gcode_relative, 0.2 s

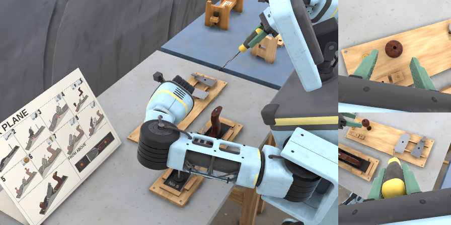R 421 -296 263, 53 38 -76, 57 -82 -1, 29. L 592 23 94, 52 -31 -79, -50 -86 1, 61. Base. Camera -51 990 1025, 42 -65 -63, -84 -54 0

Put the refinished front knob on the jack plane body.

T1 G91 G1 X0.0 Y0.0 Z0.0 A0.0 B0.0 C0.0 S0.0
T2 G91 G1 X0.4 Y0.4 Z-0.5 A0.1 B0.3 C0.6 S61.3
